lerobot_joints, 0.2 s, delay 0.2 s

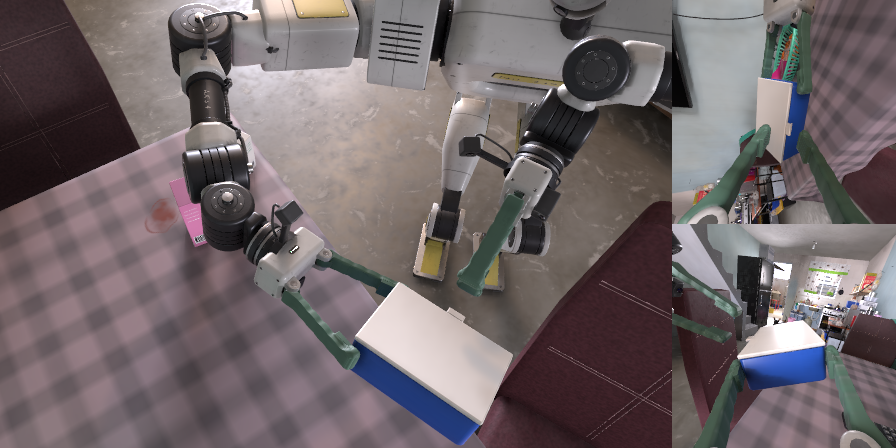R joints -30 118 70 94 3 36 -104, 756 -241 223, 41 91 -11, 87 -35 34, 121. L joints 164 0 -90 104 -75 -38 84, 679 -126 245, 87 -35 -34, -32 13 -94, 42. Torso joints 188. Camera 1040 -232 880, -54 -11 -84, -20 98 0
{"right_j1.pos": -29.8, "right_j2.pos": 118.0, "right_j3.pos": 69.9, "right_j4.pos": 93.8, "right_j5.pos": 2.5, "right_j6.pos": 35.6, "right_j7.pos": -103.9, "right_grip.pos": 98, "left_j1.pos": 163.9, "left_j2.pos": -0.2, "left_j3.pos": -89.6, "left_j4.pos": 103.8, "left_j5.pos": -74.9, "left_j6.pos": -38.0, "left_j7.pos": 84.1, "left_grip.pos": 34, "t1.pos": 188.4}

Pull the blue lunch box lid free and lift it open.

{"right_j1.pos": -30.2, "right_j2.pos": 117.8, "right_j3.pos": 69.8, "right_j4.pos": 94.0, "right_j5.pos": 2.9, "right_j6.pos": 35.5, "right_j7.pos": -104.0, "right_grip.pos": 90, "left_j1.pos": 156.2, "left_j2.pos": 1.1, "left_j3.pos": -87.8, "left_j4.pos": 96.7, "left_j5.pos": -67.3, "left_j6.pos": -39.5, "left_j7.pos": 72.5, "left_grip.pos": 29, "t1.pos": 190.5}
